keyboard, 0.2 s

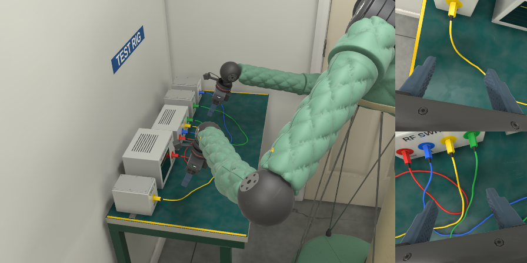R 15 950 1531, -40 91 9, 22 0 98, 70. L -85 949 1081, -39 92 9, 22 0 98, 70. Base. Camera 1878, -3 57 82, 100 5 0

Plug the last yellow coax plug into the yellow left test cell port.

esc
